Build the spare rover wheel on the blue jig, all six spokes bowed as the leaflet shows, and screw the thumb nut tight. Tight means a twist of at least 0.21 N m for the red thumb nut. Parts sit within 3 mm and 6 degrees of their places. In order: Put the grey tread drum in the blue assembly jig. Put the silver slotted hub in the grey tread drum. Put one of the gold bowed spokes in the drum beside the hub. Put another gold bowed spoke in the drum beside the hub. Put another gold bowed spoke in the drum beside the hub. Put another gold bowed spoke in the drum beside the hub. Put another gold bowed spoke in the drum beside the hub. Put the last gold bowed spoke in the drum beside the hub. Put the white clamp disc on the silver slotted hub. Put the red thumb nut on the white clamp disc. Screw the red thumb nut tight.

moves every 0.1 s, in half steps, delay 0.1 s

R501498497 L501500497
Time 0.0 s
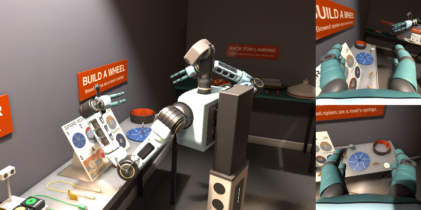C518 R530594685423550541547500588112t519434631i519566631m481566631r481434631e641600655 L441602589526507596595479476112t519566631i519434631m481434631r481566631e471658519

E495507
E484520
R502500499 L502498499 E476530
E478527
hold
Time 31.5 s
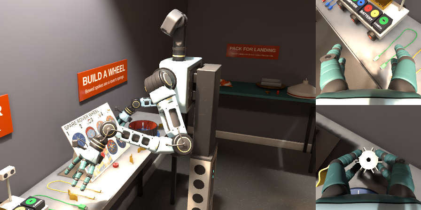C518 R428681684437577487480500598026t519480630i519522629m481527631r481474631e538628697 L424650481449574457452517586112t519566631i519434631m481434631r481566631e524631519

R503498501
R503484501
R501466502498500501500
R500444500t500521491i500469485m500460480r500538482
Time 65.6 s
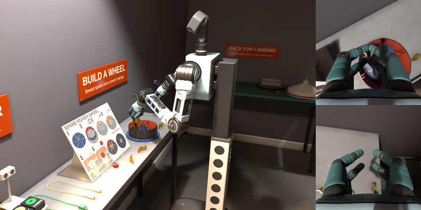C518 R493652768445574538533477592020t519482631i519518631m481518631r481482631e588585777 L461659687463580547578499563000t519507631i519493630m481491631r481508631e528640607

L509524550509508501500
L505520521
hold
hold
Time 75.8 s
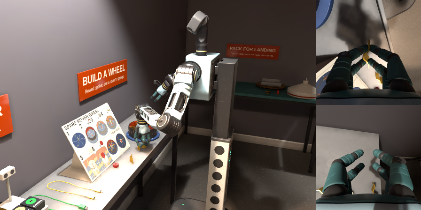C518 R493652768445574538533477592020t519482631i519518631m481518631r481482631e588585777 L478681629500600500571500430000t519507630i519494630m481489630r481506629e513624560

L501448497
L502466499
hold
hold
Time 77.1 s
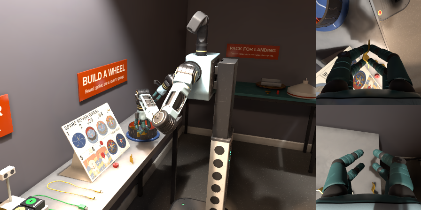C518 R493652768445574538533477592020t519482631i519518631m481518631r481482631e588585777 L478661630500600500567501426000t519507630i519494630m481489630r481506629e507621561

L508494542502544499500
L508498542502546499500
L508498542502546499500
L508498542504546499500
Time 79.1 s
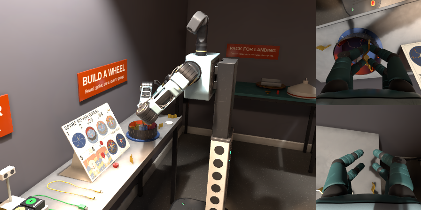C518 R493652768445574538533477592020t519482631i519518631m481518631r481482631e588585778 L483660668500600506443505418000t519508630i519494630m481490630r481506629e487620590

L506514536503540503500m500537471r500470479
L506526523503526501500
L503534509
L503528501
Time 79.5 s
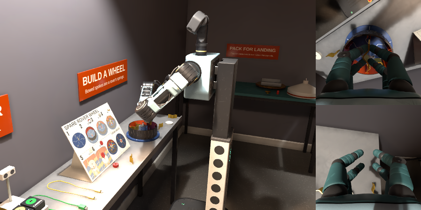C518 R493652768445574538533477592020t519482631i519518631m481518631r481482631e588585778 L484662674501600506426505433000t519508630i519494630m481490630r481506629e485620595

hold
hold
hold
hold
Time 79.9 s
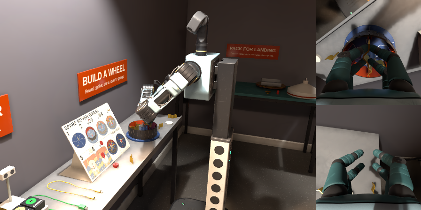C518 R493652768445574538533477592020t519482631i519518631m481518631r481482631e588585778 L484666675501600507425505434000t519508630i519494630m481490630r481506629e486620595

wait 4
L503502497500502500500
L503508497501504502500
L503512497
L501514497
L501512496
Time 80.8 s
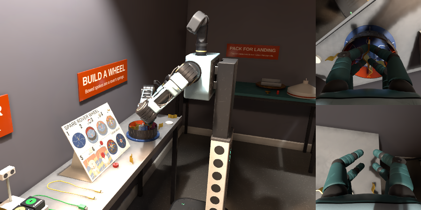C518 R493652768445574538533477592020t519482631i519518631m481518631r481482631e588585778 L485667675500600507424505436000t519508630i519494630m481490630r481506629e486621595

L501510496
L502510495
L504510494
L504510494
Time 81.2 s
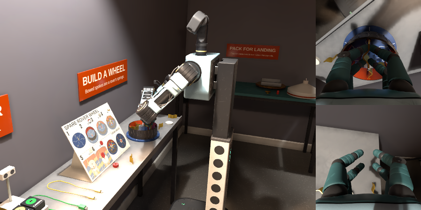C518 R493652768445574538533477592020t519482631i519518631m481518631r481482631e588585778 L485669674500600507424505436000t519508630i519494630m481490630r481506629e487621594

L502510495
L501514497497500497500
L500518500494500494500
L498522501494500494500t500476486i500535472m500538470r500471480
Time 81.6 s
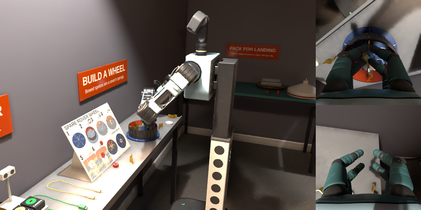C518 R493652768445574538533477592020t519482631i519518631m481518631r481482631e588585778 L485671674501600506424505436000t519507630i519494630m481490630r481506629e487622595

L498524501496500495500
L497524499
L501524497
L502522495
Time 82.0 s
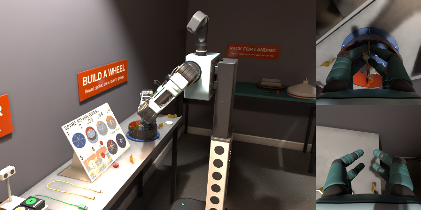C518 R493652768445574538533477592020t519482631i519518631m481518631r481482631e588585778 L485674675504600504424505435000t518508630i519495630m481490630r481506629e487622596

hold
hold
L502504495
hold
hold
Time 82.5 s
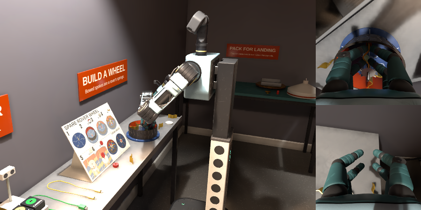C518 R493652768445574538533477592020t519482631i519518631m481518631r481482631e588585778 L485676675504600504424505435000t518508630i519495630m481490630r481506630e488622596

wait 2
Lt500479488i500531477m500534475r500474484
Lt500491496i500514493m500516492r500489495
Lt500501500i500499500m500499500r500501500
Lt500503500i500497500m500497500r500503500
Lt500504500i500496500m500496500r500504500
Lt500508500i500491500m500493500r500509500
Lt500509501i500490500m500492501r500509501
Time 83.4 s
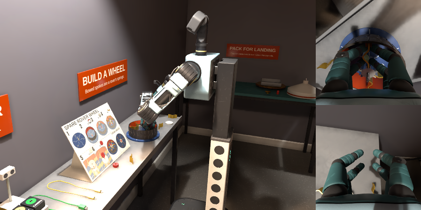C518 R492652768445574538533477592020t519482631i519518631m481518631r481482631e588585778 L485677675504600504424505435004t518511630i519490631m481486630r481509630e488622596

L501498497t500506501i500490500m500495501
Lt500501500i500496500m500500501
Li500499500m500502500
Lt500499500i500502500
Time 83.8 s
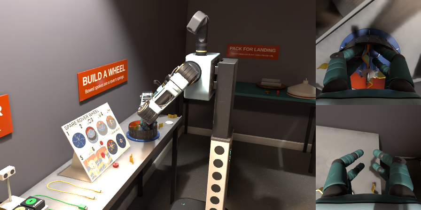C518 R493652768445574538533477592020t519482631i519518631m481518631r481482631e588585778 L485677674504600504424505435022t518519631i519480631m481480631r481517631e488622596

L501486497
L501468497
L501440496500498500500
L500422494500494500500
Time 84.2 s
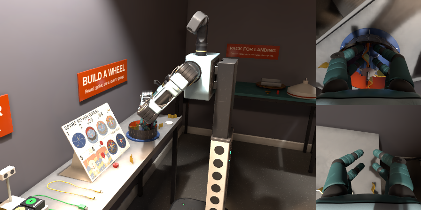C518 R493652768445574538533477592020t519482631i519518631m481518631r481482631e588585778 L485674674504600504424505435019t518518631i519482631m481482631r481518631e487621596

L498428482503484501500
L492452467506470500500
L490476455508460499500
L488492449510456499500
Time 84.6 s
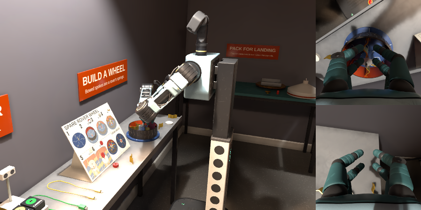C518 R493652768445574538533477592020t519482631i519518631m481518631r481482631e588585778 L484663672503600506429506430019t518518631i519482631m481482631r481518631e486620593

L488498449510454499500
L488502449510454499500
L487502452511454496500
L487502452511454496500
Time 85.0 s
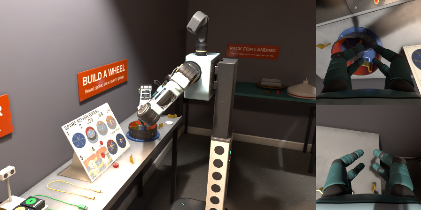C518 R493652768445574538533477592020t519482631i519518631m481518631r481482631e588585777 L482663663501599513453512412019t518518631i519482631m481482631r481518631e490620579

L487502452511454496500
L488502449511454496500
L488502449513454493500
L488502449513456493500
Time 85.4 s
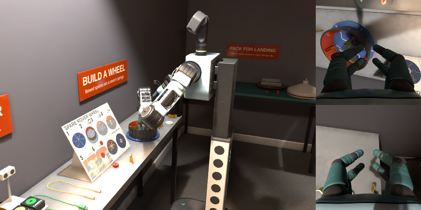C518 R493652768445574538533477592020t519482631i519518631m481518631r481482631e588585777 L479663656499598519476519405019t518518631i519482631m481482631r481518631e494619571

L488502449512456492500
L489502451512456492500
L489500451514456491500
L489500451514456491500
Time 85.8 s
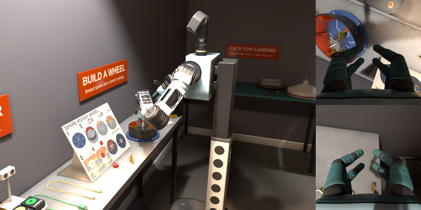C518 R493652768445574538533477592020t519482631i519518631m481518631r481482631e588585778 L477663648498596526503526404019t518518631i519482631m481482631r481518631e500616560

L489500451513456489500
L488502449512456487500
L486502450514456486500
L487502452514456486500
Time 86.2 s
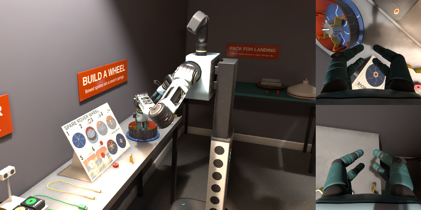C518 R493652768445574538533477592020t519482631i519518631m481518631r481482631e588585778 L475663640496594533529533410019t518518631i519482631m481482631r481518631e505609551

L487502452514458486500
L489502451514458486500
L489500451514458485500
L489500451516458484500
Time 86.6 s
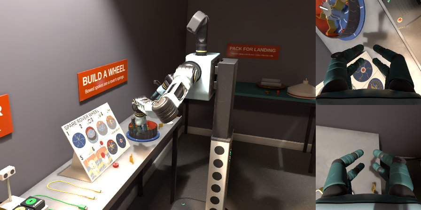C518 R492652768445574538533477592020t519482631i519518631m481518631r481482631e588585777 L472664631494591541556537426019t518518631i519482631m481482631r481518631e509595541

L487500452516458484500
L487502452515460482500
L489502451515460482500
L490502453517460481500
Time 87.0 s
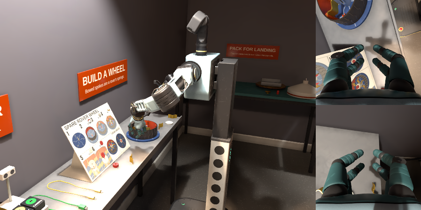C518 R492652768445574538533477592020t519482631i519518631m481518631r481482631e588585777 L470664624493588546574536443019t518518631i519482631m481482631r481518631e508583538

L489502451516460479500
L487500452516460479500
L486500450516460479500
L486500450516460479500
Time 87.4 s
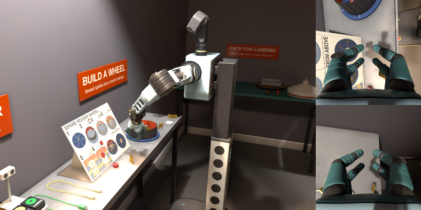C518 R492652768445574538533477592020t519482631i519518631m481518631r481482631e588585777 L468664616492584553589530466019t518518631i519482631m481482631r481518631e505568538

L486502450515462478500
L487502452517462477500
L489502451517462475500
L490500453519462474500
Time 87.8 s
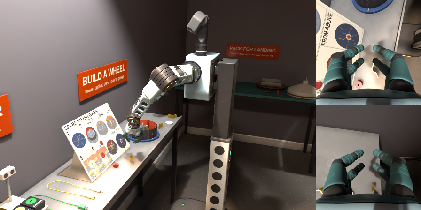C518 R492652768445574538533477592020t519482631i519518631m481518631r481482631e588585777 L465664607489580559598519493019t518518631i519482631m481482631r481518631e508564538

L490504453517464475500
L489510457517466477500
L492524467513476483500
L496534482
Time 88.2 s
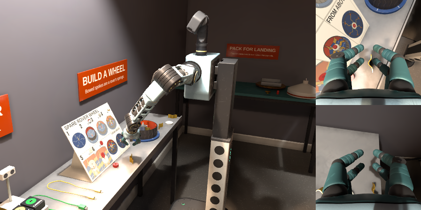C518 R492652768445574538533477592020t519482631i519518631m481518631r481482631e588585777 L463665600488576564599506512019t518518631i519482631m481482631r481518631e510564537

L500532494
L502518499499498498500
hold
hold
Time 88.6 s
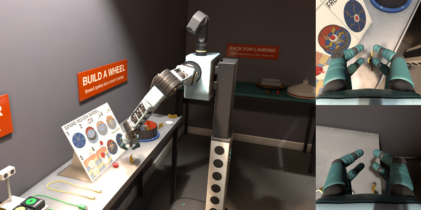C518 R492652768445574538533477592020t519482631i519518631m481518631r481482631e588585778 L462670598488574566598500518019t518518631i519482631m481482631r481518631e510569536

hold
hold
L502500499
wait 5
L503498501
hold
hold
hold
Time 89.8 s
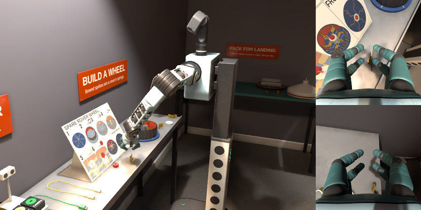C518 R492652768445574538533477592020t519482631i519518631m481518631r481482631e588585777 L463670598488575565598500518019t518518631i519482631m481482631r481518631e510569536

L503514501
L501532504
L501552504
L501562504503500501500t500496500i500504500m500505500r500495500
L503560501
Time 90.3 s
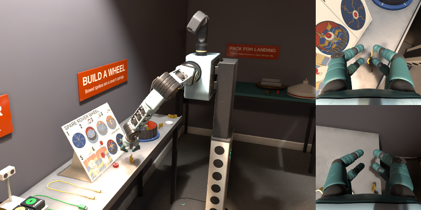C518 R492652768445574538533477592020t519482631i519518631m481518631r481482631e588585777 L462676598488574566598500518019t518518631i519482631m481482631r481518631e508576537

L503548501t500496500i500504500m500505500r500495500
L502528499498498501500t500496500i500504500m500505500r500495500
Lt500496500i500504500m500505500r500495500
L502504499t500496500i500504500m500505500r500495500
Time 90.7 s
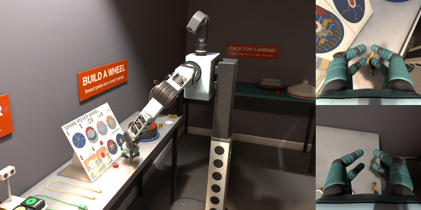C518 R492652768445574538533477592020t519482631i519518631m481518631r481482631e588585777 L463683599488574567598500518010t518513631i519487631m481487631r481513631e508581538

L503500501500500500500t500496500i500504500m500505500r500495500
Lt500496500i500504500m500501500r500499500
Lt500495500i500504500r500500499
Li500504500m500500499r500500499
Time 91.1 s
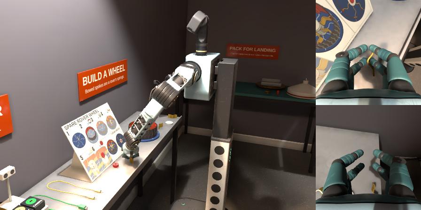C518 R492652768445574538533477592020t519482631i519518631m481518631r481482631e588585777 L463684599487574566598500519001t518508631i519491631m481491632r481509632e508582538

L502496499t500498499i500503499m500506498r500494498
L502484499t500497498i500506497m500510497r500491497
L502468499t500498499i500504498m500507498r500493498
L502450499t500498499
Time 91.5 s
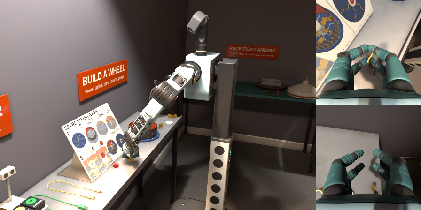C518 R492652768445574538533477592020t519482631i519518631m481518631r481482631e588585777 L463683599487574566598500519000t518506631i519493631m481491631r481509631e508581538

L502440499
L502440499
L502448499
L503466501
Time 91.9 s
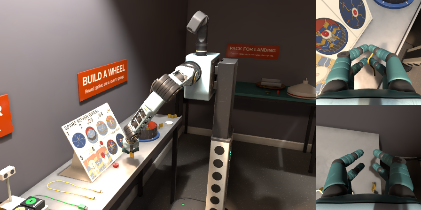C518 R492652768445574538533477592020t519482631i519518631m481518631r481482631e588585777 L463674599487574566598500519000t518506631i519493631m481492632r481509631e509573537

hold
hold
hold
hold
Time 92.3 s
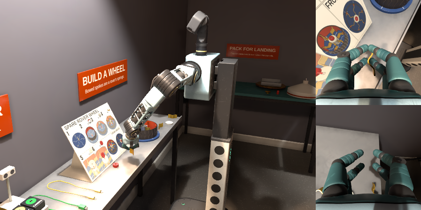C518 R492652768445574538533477592020t519482631i519518631m481518631r481482631e588585778 L463670599487574566598500519000t518506631i519493631m481492632r481509631e509569536

L502484499
L503464501
L502436512498502501500e515460499
L504422530498506501500e520456497
L510434564496512499500e508480499
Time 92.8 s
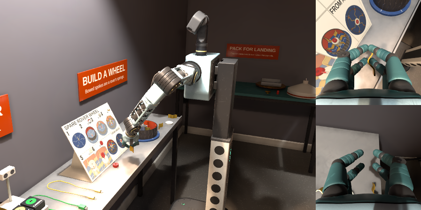C518 R492652768445574538533477592020t519482631i519518631m481518631r481482631e588585777 L463664600488574566598500518000t518506631i519493631m481492632r481509631e512563536

L517462598496516499500
L520486622496520499500
L519496631497522499500
L519500631497520499500t500499499
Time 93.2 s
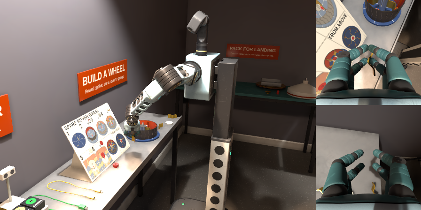C518 R493652768445574538533477592020t519482631i519518631m481518631r481482631e588585777 L465657613493576565600500510000t518506631i519493631m481492632r481509631e510566537

L517500627496520499500
L517500627496518501500i500503498
L517500627496520501500t500498499
L516502630496520501500
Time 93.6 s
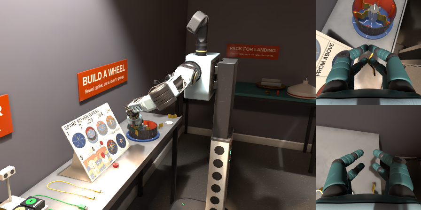C518 R492652768445574538533477592020t519482631i519518631m481518631r481482631e588585777 L468658635503577563600499497000t518507630i519493630m481492632r481509631e505587540

L519502631498522501500i500503499
L519502631498522501500
L521502631500522500500
L521500631500522500500
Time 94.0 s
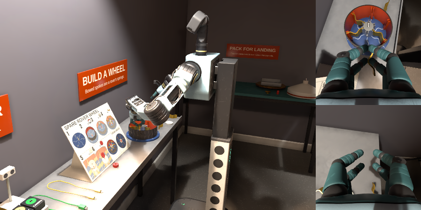C518 R492652768445574538533477592020t519482631i519518631m481518631r481482631e588585777 L471658658511578561599499484000t518506630i519493630m481492632r481509631e498609555

L522500630500520500500
L522500630500520500500
L520502629502520499500
L520502622502520499500
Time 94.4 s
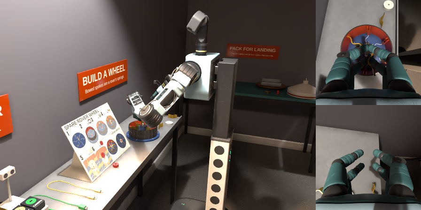C518 R492652768445574538533477592020t519482631i519518631m481518631r481482631e588585777 L475659683520579559596498471000t518506630i519493630m481492632r481509631e490620582

L518504612504520499500
L513512580502514499500
L510522545502508499500
L503522516
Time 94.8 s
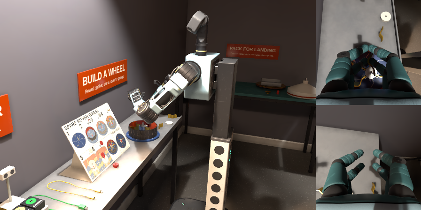C518 R493652768445574538533477592020t519482631i519518631m481518631r481482631e588585777 L478660700527578557592497461000t518506630i519493630m481492632r481509631e487622596

hold
L501504497
hold
hold
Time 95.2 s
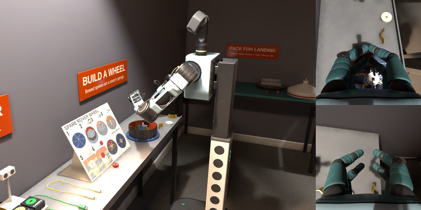C518 R493652768445574538533477592020t519482631i519518631m481518631r481482631e588585778 L478663703527578557591497460000t518506630i519493630m481492632r481509631e488622599

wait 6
L501498496
hold
hold
hold
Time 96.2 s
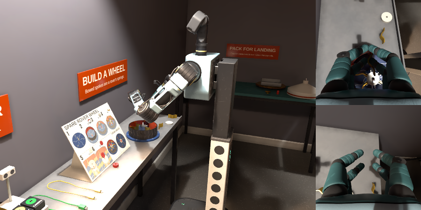C518 R493652768445574538533477592020t519482631i519518631m481518631r481482631e588585778 L478663703527578557592497460000t518506630i519493630m481492632r481509631e488622599

L501500497
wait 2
L502504499498502501500
L502510499
L502514499
L501514497
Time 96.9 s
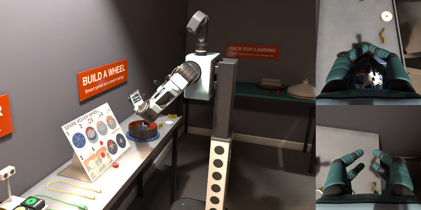C518 R493652768445574538533477592020t519482631i519518631m481518631r481482631e588585778 L478663703527578556591497459000t518506630i519493630m481492632r481509631e488622599

L501512497
L501510497
L502510499
L503508503
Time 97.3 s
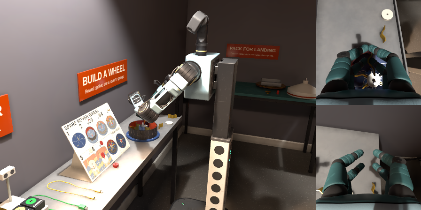C518 R493652768445574538533477592020t519482631i519518631m481518631r481482631e588585778 L478666703528578556591497459000t518506630i519493630m481492632r481509631e488623599

L503508503
L503510501
L501514496504500499500
L500518494508500497500
